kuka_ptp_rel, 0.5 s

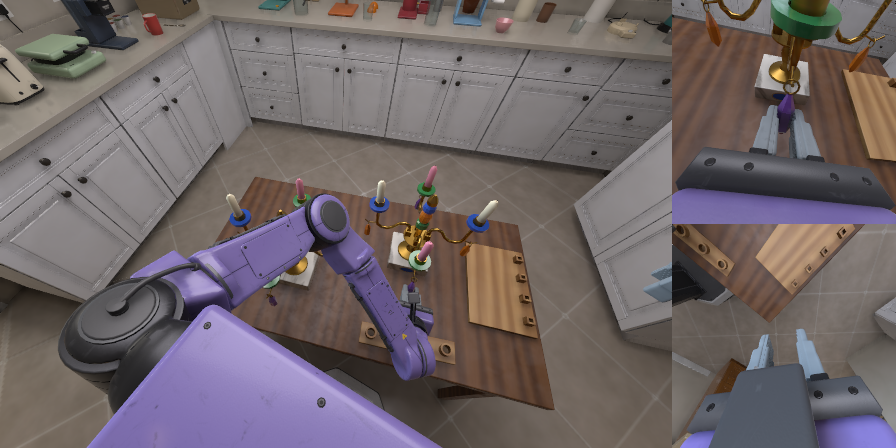R joints 128 61 57 93 -37 -110 -6, 519 -361 406, 0 0 -100, 93 -36 0, 34. L joints 75 -6 50 94 -117 -120 -1, 442 -21 118, 85 19 -49, 22 -98 0, 19. Torso joints 822. Base. Head 29 54. Camera 114 34 808, 51 28 -81, 48 -88 0

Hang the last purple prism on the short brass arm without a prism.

R: PTP_REL {A1 -0.05, A2 -0.09, A3 0.01, A4 -0.13, A5 0.04, A6 0.00, A7 -0.05}
L: PTP_REL {A1 -0.72, A2 0.19, A3 -0.16, A4 -1.42, A5 -1.56, A6 1.59, A7 -1.24}
L: GRIP(0.0)
